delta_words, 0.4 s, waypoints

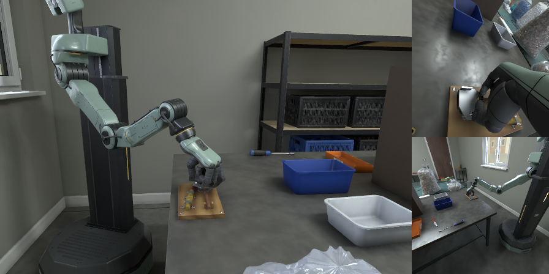R -1 331 754, -8 99 6, 89 10 -45, 5, tips 22 39 128, 25 73 131, 8 53 82, -13 49 73. Base. Camera 361, 0 22 98, 100 -1 0

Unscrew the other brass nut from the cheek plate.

R left 2 away 2 tipnear 3 cw 37 tipleft 2 open 1t500501500i500500500m500500502r500500502 B500500499
